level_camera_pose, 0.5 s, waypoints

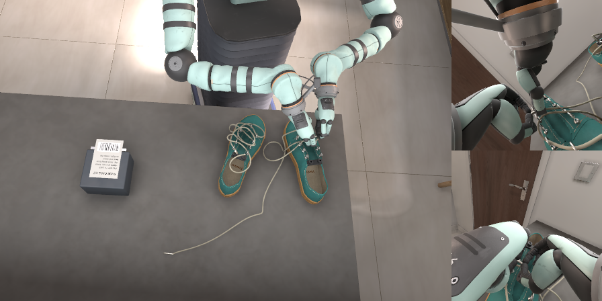R 307 917 429, 49 87 1, 10 -5 -99, 0, tips 15 32 91, 16 43 92, 5 36 58. L 324 910 430, -1 83 -56, -4 56 83, 0, tips 14 -31 91, 16 -43 92, 5 -37 53. Base. Camera 1014, 6 92 39, 100 -6 0
R577729357549587501510495401000t500500500i500500500m500500500 L581728357499583444496556583000t500500500i500500500m500500500 B500500500

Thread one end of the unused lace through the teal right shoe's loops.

R577729357549587501511495401000t501506497i501496497m500500496 L584724359492585448494552585008t500507500i499489500m500501505 B500500501
